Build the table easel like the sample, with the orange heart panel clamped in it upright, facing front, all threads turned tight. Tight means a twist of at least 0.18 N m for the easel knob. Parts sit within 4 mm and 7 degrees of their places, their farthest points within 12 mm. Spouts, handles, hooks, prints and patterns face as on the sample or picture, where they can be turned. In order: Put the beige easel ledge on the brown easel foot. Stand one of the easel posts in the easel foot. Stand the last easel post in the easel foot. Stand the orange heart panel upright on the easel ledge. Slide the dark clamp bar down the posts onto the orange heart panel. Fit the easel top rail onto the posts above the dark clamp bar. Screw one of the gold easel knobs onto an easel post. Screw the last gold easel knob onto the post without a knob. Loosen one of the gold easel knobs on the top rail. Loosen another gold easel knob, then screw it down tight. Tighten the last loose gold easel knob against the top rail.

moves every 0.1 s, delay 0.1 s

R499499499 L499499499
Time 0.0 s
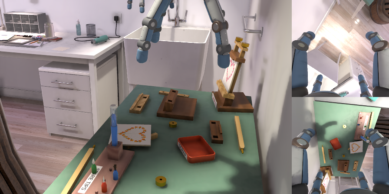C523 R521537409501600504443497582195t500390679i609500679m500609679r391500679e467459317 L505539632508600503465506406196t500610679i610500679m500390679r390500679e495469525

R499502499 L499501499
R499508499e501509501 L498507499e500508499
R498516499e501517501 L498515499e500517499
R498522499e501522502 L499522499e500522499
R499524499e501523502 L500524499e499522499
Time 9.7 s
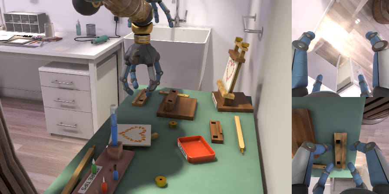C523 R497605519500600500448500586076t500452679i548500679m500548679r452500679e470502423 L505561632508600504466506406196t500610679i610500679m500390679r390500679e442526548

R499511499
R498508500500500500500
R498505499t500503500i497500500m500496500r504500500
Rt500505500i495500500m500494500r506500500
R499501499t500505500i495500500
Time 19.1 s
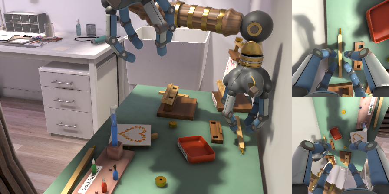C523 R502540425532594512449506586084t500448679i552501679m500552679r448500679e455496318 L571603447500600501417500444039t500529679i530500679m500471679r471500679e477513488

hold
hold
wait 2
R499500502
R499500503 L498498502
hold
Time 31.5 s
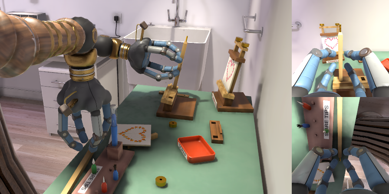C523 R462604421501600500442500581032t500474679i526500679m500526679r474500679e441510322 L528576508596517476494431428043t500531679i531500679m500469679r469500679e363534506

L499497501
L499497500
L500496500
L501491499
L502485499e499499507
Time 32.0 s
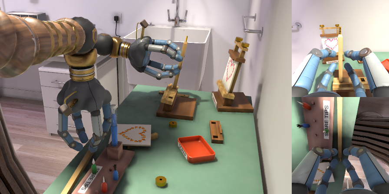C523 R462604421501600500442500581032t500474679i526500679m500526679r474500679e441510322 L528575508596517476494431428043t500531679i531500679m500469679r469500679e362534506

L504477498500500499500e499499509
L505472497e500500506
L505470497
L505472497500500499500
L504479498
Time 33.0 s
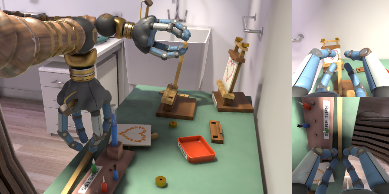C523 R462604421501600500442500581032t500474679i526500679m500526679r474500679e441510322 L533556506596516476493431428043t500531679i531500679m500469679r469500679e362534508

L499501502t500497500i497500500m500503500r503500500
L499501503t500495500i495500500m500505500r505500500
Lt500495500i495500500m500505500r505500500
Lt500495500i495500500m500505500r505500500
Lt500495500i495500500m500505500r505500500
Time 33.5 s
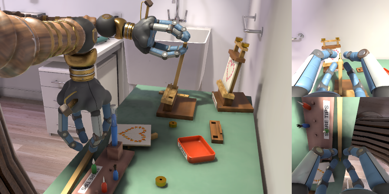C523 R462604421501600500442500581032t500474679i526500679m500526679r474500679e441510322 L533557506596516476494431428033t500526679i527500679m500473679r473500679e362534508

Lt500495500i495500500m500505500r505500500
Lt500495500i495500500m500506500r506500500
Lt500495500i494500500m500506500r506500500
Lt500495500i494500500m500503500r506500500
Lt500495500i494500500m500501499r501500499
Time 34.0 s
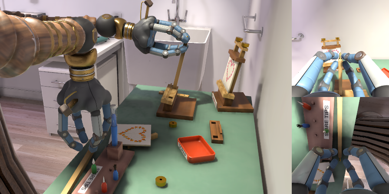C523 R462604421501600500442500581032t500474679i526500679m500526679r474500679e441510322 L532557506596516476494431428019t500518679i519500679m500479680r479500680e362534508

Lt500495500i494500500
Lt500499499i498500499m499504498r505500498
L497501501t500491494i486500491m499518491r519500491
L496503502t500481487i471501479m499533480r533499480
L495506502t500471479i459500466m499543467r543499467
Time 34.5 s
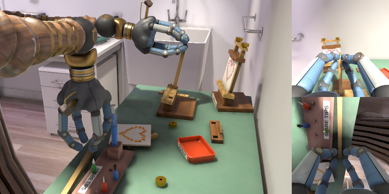C523 R462604421501600500442500581032t500474679i526500679m500526679r474500679e441510322 L532557507596516476493431428014t500514678i515500679m501481679r483502679e362534508

L496510502t500471479i458500466r542497467
L496514501m496540469r540496469
L496517501i458501466m495539470
L495518501r539495470
L495517502
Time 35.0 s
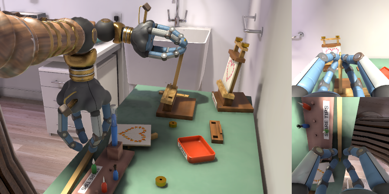C523 R462604421501600500442500581032t500474679i526500679m500526679r474500679e441510322 L531561507596514476493431428010t500514678i515500678m503484678r485503678e362533509

L495517502
L496516502
L495516501500500502500i458499466m497539468r540496467
L495516501
L495516502
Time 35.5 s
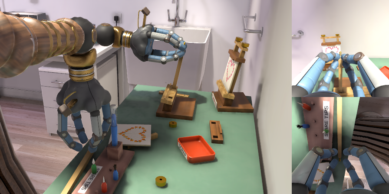C523 R462604421501600500442500581032t500474679i526500679m500526679r474500679e441510322 L531563507596513476492430429010t500515679i516502679m504486677r486505678e362533509

hold
hold
R500501501 L495515502t500484490i476499485m497521486r522497486
R500503501 L495513502t500499500i499500500m500500501r501500500
R500506501500500501500 L495511502t500501500i500499500m500499500r499499500
R500508501 L496507502t500500499i500498499m499498500r498498500
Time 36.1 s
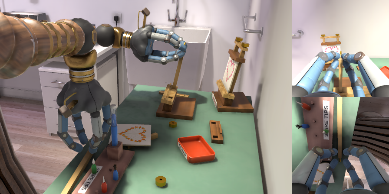C523 R462605421501600500442500581032t500474679i526500679m500526679r474500679e441510323 L531564507596513476492430429012t500518680i518504680m506487677r486507678e362534509

R500510501 L498501501t500499498i498497498m498497500r497498500
R499510501 L499497501t500499498i498497498m498496500r497498500
R499507500 L499495501t500506498i505497498m496489501r489495500
R499504500t500504500i497500500m500497500r503500500 L498494500t500513499i513497498m495480502r481495501
R499502500t500506500i494500500m500495500r505500500 L490494502t500515500i515498499r483495501e492496504
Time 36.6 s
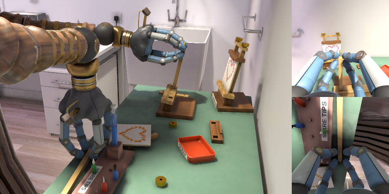C523 R463610421500600500442500581032t500474679i526500679m500526679r474500679e441511324 L530563507596516476494430428025t500524678i522501679m503479677r479504677e361533509

Rt500506500m500495500r505500500 L482495504t500508500i510499500m498490501r490498501
R498501501t500506500i494500500m500495500r505500500 L478496505i504500501r497499501
Rt500501499i499500499m500499500r505500500 L480496505
Rt500503498i496500498m500497498r503500498 L485497504r500499500
Rt500506497i492500496m500492496r506500496 L491498503t500500501
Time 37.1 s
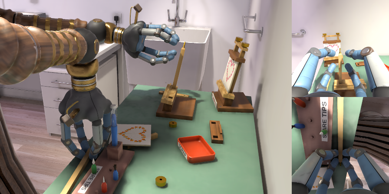C523 R463610421500600500442500581023t500480680i521500680m500522680r479500680e441511324 L522561509596516476494430428049t500535678i535500679m501466679r466501679e354530510

Rt500510496i487500494m500488494r510500494 L495499502
Rt500510495i486500493m500487493r511500494
L499500500
Ri488498494m500488494
R499500500
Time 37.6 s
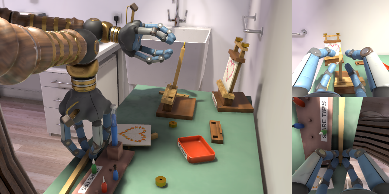C523 R463611421500600500442500581019t500482679i520501679m500520678r481500678e441511324 L520561510596516476494431428049t500535679i535500679m501466679r466500679e352529510

R499497500
R499493500
R499487500
R500481500
R500479500e501497497
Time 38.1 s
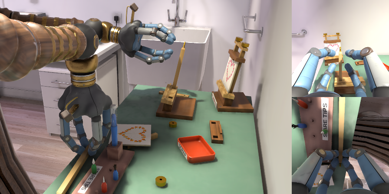C523 R463605421500600500442499581019t500481679i520501679m500520678r481500678e442509323 L520561510596516476494431428049t500535679i535500679m501466679r466500679e352529510

R499480500r510502495e501497498
R499485501e502498499
R499490500e502498500
Ri488497493e501500501
R499499500
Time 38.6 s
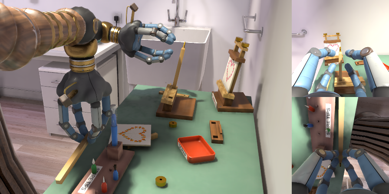C523 R463598421500600500442500581019t500481679i520501679m500520678r481500678e442508321 L520561510596516476494431428049t500535679i535500679m501466679r466500679e352529510

hold
hold
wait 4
R498496505502501500500
R497492511505503500500
R496485521509505499500
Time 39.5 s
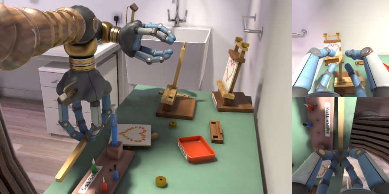C523 R462597423500600503443498582019t500481679i520501678m501520678r481500678e442508321 L520561510596516476494431428049t500535679i535500679m501466679r466500679e352529510

R494479530513507499500
R493476534515508499500i488496494m499489494r510502495e478511499
R493476535516509499500
R495475536517508500500
R500475534517506501500
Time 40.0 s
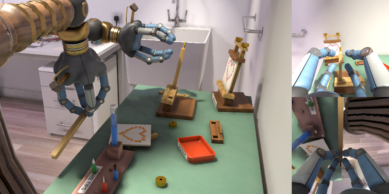C523 R459584443503595531456474586019t500481679i520500679m501520678r481500678e431514321 L520561510596516476494430428049t500535679i535500679m501466679r466500679e352529510

R507474531516502501500e489505501
R514474528516499500500
R521474525517497499500
R527474523517494498500
R533474520517494497500e511495499
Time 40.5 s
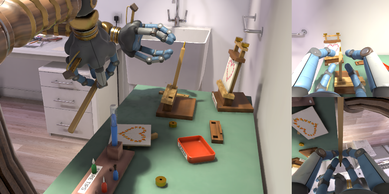C523 R467571458502583556455451575019t500481679i520500679m501520678r481500678e429515321 L520561510596516476494431428049t500535679i535500679m501466679r466500679e352528510

R536475518517495496500e509496500
R537477516517497496500e506497500
R538479514518499496500e504499502
R539481513518501496500e500504504
R540483511518504496500e497507507
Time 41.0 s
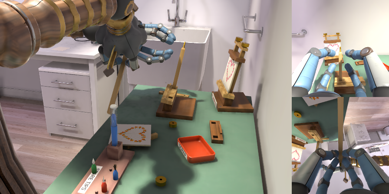C523 R489556469502559581447432551019t500481679i520500679m501520678r481500678e434514323 L520561510596516476494430428049t500535679i535500679m501466679r466500679e352528510

R541484511518505496500e495511511
R541485511518505496500
R541485511518506496500
R540485511518506496500
R540485512518505496500
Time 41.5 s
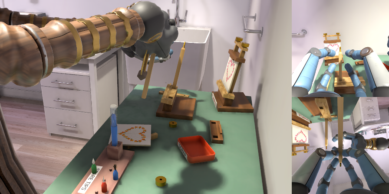C523 R510548475512532594446422533019t500481679i520500679m501520678r481500678e432520330 L520561510596516476494431428049t500535679i535500679m501466679r466500679e351529510

R539486512518505496500
R535491511517505496500
R528497510514505497500
R515509507509504498500i487496494m498489495r509502496
R503519503504502499500e495506518
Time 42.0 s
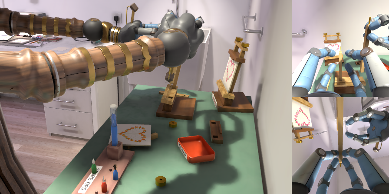C523 R530543482521501598443419513019t500481679i520500679m501520678r481500678e427533357 L520561510596516476494430428049t500535679i535500679m501466679r466500679e351529510

R498518501
R497512500
R497506500
hold
hold
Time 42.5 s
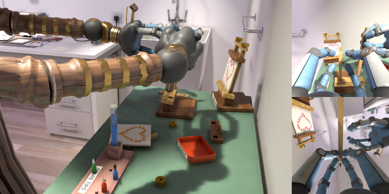C523 R529549482522500598443419513019t500481679i520500679m500520679r481500678e426534360 L520561510596516476494430428049t500535679i535500679m501466679r466500679e352528510

hold
R498501500
R498502500
R498505500
R498507500
R498509500500500501500
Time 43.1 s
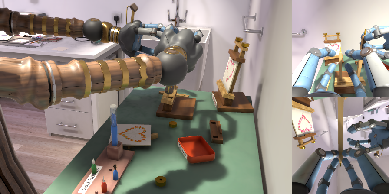C523 R529552482521500598443419513019t500481679i520500679m500520679r481500678e425534361 L520561510596516476494430428049t500535679i535500679m501466679r466500679e352528510

R498509499
R498509499
R497508500
R497507500
R497506500
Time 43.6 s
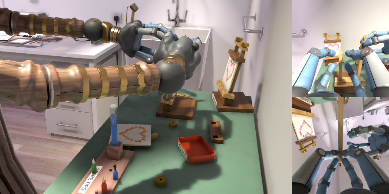C523 R528557482522501598444418513019t500481679i520500679m500520679r481500678e424535363 L520561510596516476494430428049t500535679i535500679m501466679r466500679e352528510

R497506500e501500499
R497506500
R497505500
R498504500
hold
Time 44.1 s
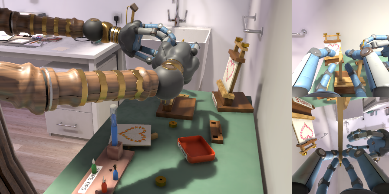C523 R527560482522501598444418513019t500481679i520500679m500520679r481500678e424536363 L520561510596516476494430428049t500535679i535500679m501466679r466500679e352529510

R498501500
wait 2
Rt501511495i484495491m498485492r514502493
Rt501519489i473495482m498473483r525502484
R498501500t501526483i463495473m498464474r534502475
R498502499t501525483m498464474r534502476
R497502499t501525483
R497503500t501524484r532503478
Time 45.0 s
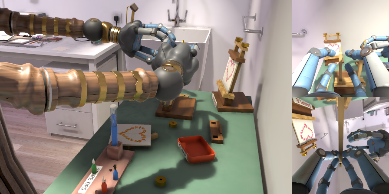C523 R527560482522500598444418513016t500483678i518501678m501519678r483500677e424536364 L520561510596516476494430428049t500535679i535500679m501466679r466500679e352529510

R498504500t501524484
R498505500
R498505500
R498505500
R498505500
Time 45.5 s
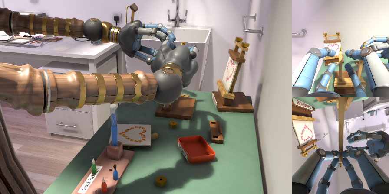C523 R527562482522500598444418513016t500483678i518502678m501519678r483500677e423536365 L520561510596516476494430428049t500535679i535500679m501466679r466500679e352529510

hold
Rt501524484i464492474m497465475
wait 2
R497503502t501522485i466492476m496467477r529504480
R496505502t501521487i468492478m496469479r528504482
R495509502t501520487i469491479m496470480r527504483
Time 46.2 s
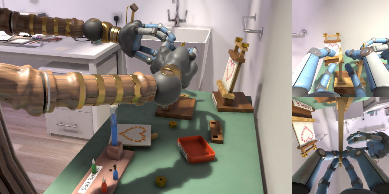C523 R526563482522500598444418513016t500483678i518502678m501519678r483500677e423536365 L520561510596516476494430428049t500535679i535500679m501466679r466500679e352529510

R496511501t501520488i470491480m496471481r526504484
R496511501t501519488i471491480
R496511501t501519489m496472482r525504484
R497509501t501519489i471491481e502499500
R498507501t501518489i472490481e502499498
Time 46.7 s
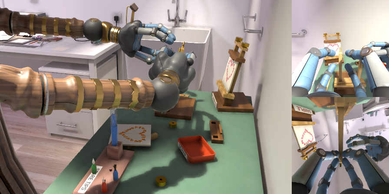C523 R525567483522500598443418512017t500484678i518502678m500520678r482501678e422537367 L520561510596516476494430428049t500535679i535500679m501466679r466500679e352529510

R498507501i473498482m500472482r526499483e501499499
R497507501
hold
hold
Li501500500r499500501
Lt500511503i516500505m499489503r484500505
